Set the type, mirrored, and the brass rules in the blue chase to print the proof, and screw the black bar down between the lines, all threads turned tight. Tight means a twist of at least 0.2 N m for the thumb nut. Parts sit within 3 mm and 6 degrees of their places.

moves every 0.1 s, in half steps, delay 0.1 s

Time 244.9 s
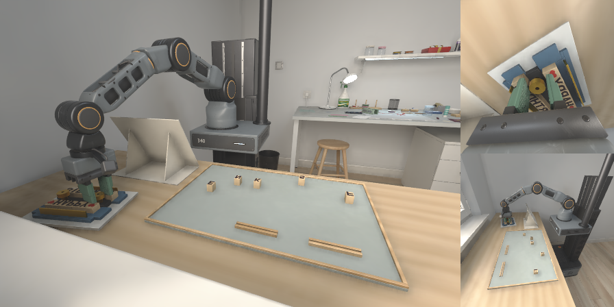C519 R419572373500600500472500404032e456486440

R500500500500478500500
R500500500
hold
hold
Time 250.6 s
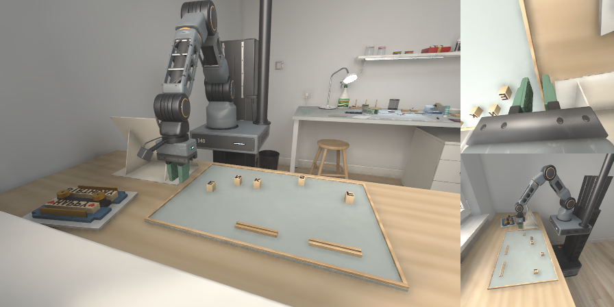C519 R465571394500600500406500535020e478459451

R499536498500502500500
R500528500
R501518502
R500510500
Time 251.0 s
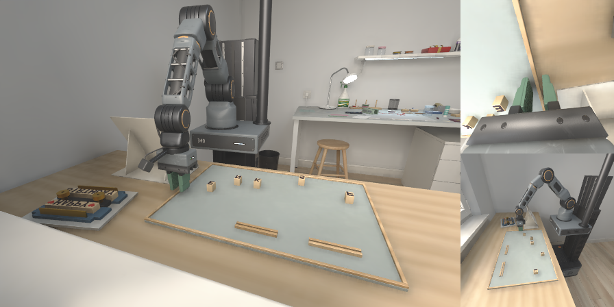C519 R465578394500600501407500537020e477463447

R500506500
R500502500
hold
R500498500500500500480
hold
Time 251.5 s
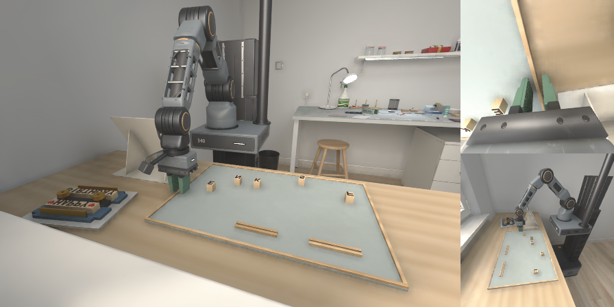C519 R465579394500600500407500537020e477464446

R500500500
hold
hold
hold
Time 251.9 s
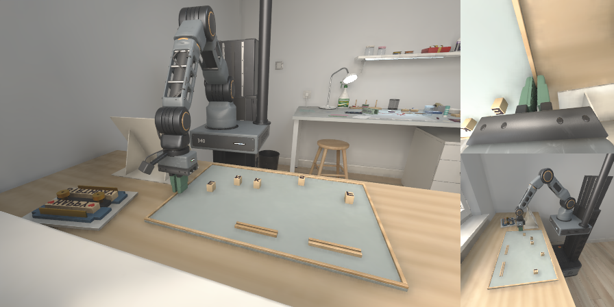C519 R465579394500600500407500536006e477464446

hold
R506500498
R515500494
R529500489
R541500485
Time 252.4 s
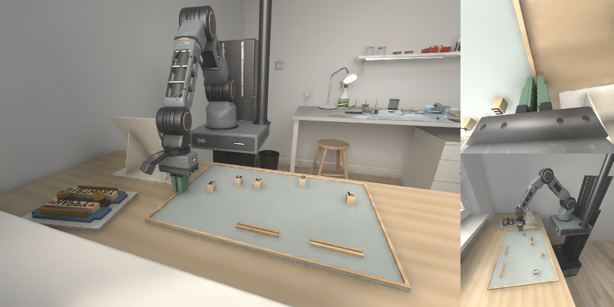C519 R466579393500600501407500536006e478464446

R555500480
R562500477
R567500476
R568500475
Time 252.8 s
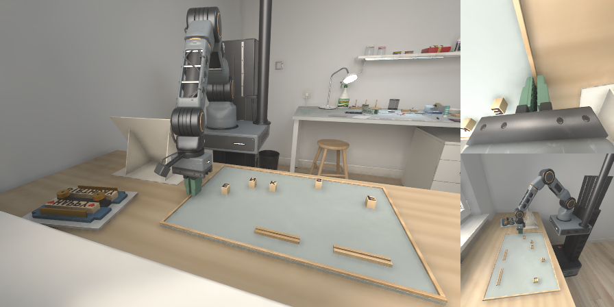C519 R479579388500600501407500537006e486465444

R568500475
R564500476
R555500480
R546500484
